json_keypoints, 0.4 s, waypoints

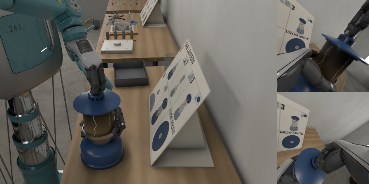R 462 -117 246, 0 0 -100, 84 -55 0, 16, tips 21 32 124, 24 66 126, 5 59 123. L 464 -118 107, 1 -97 -26, -100 -1 0, 95, tips 16 11 123, 23 -103 124, 3 -96 126. Base. Camera 858 -667 608, -37 79 -49, 91 42 -2
{"right": {"points": [461.5, -117.2, 365.7, 447.0, -107.6, 245.7, 476.7, -127.2, 245.8], "thumb": [21.1, 31.9, 123.8], "index": [24.0, 66.0, 125.6], "middle": [4.7, 59.0, 123.5]}, "left": {"points": [462.8, -1.6, 138.2, 406.7, -118.3, 107.4, 521.9, -116.8, 107.5], "thumb": [15.7, 10.6, 122.9], "index": [22.6, -103.0, 124.2], "middle": [3.3, -96.3, 125.6]}, "base": [0.0, 0.0, 0.000]}

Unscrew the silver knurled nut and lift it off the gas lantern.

{"right": {"points": [464.0, -116.5, 366.0, 452.9, -117.0, 246.0, 474.2, -115.3, 246.0], "thumb": [12.7, 63.2, 108.6], "index": [20.9, 44.6, 117.6], "middle": [5.8, 49.9, 118.9]}, "left": {"points": [462.3, -2.6, 137.6, 413.0, -118.7, 106.7, 512.7, -118.3, 106.6], "thumb": [14.2, -4.9, 125.4], "index": [19.6, -80.0, 126.2], "middle": [5.7, -92.8, 125.6]}, "base": [0.0, -0.1, 0.000]}
